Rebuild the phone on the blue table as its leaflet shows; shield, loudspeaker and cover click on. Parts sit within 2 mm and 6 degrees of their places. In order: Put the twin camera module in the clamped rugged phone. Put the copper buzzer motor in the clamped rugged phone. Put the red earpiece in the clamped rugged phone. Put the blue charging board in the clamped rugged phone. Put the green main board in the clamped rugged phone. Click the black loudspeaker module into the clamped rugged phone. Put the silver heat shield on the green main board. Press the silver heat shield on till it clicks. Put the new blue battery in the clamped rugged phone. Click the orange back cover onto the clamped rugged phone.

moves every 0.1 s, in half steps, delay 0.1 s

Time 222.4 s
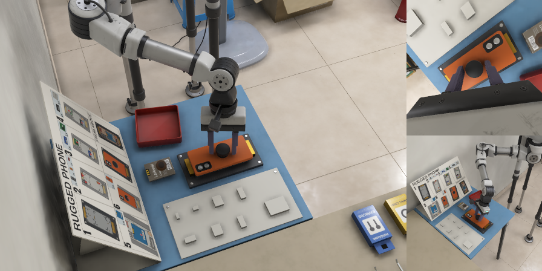C554 R509772432498595470400499504048e429701487

R498478501
R497454504
R498432508
R495418516
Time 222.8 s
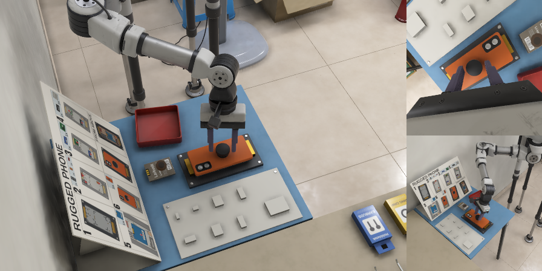C554 R509768433498595470400499504048e428699487

R493414526
R491424530
R493444526
R495466516
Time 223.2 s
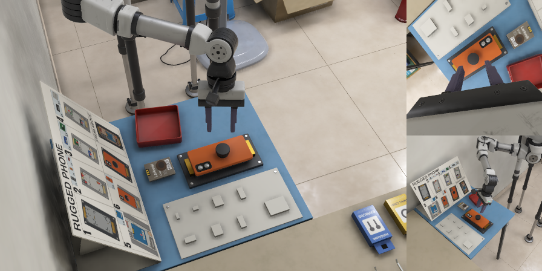C554 R508750438498595469400499504048e425689491

R499486507
hold
R500500500
hold
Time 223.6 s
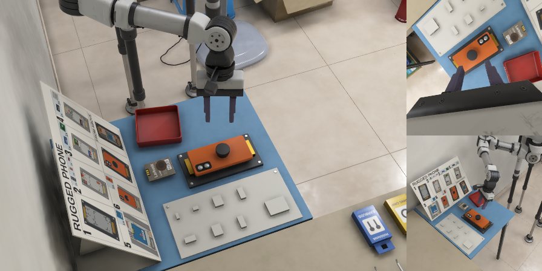C554 R507747440498595470400499504048e424688491

hold
hold
hold
hold
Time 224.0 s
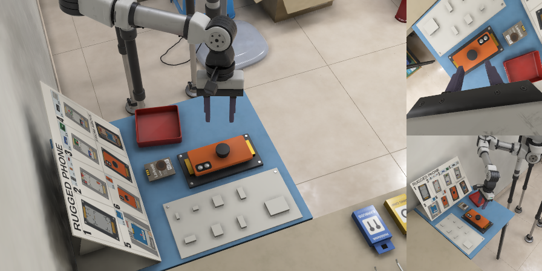C554 R507747440498595470400499504048e425688491

hold
hold
hold
hold
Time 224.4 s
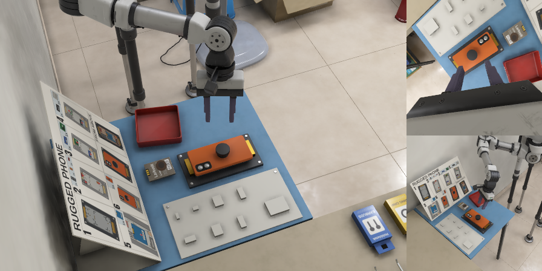C554 R507747440498595470400499504048e425688491

done
